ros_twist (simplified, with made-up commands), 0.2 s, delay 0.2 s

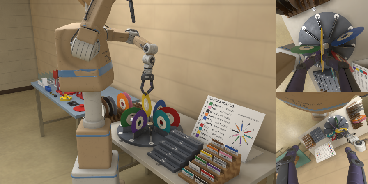R 237 57 790, 14 0 -99, 0 100 0, 126, tips 0 -74 146, 0 74 147. L 320 346 277, -6 -2 -100, 94 34 -6, 0, tips 0 6 145, 0 -7 146. Base. Camera 237 -1470 880, 1 95 -31, 100 -2 -1

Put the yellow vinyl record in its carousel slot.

right_twist: {linear: {x: -0.001, y: -0.002, z: 0.000}, angular: {x: 0.00, y: 0.00, z: 0.00}}
right_gripper: {position: 0.126}
right_thumb: {thumb_x: 0.000, thumb_y: 0.000, thumb_z: 0.000}
right_index: {index_x: 0.000, index_y: 0.000, index_z: 0.000}
left_twist: {linear: {x: 0.025, y: -0.217, z: -0.046}, angular: {x: 0.01, y: 0.01, z: -0.53}}
left_gripper: {position: 0.000}
left_thumb: {thumb_x: 0.000, thumb_y: 0.000, thumb_z: 0.000}
left_index: {index_x: 0.000, index_y: 0.000, index_z: 0.000}
cmd_vel: {linear: {x: 0.000, y: 0.000}, angular: {z: 0.00}}
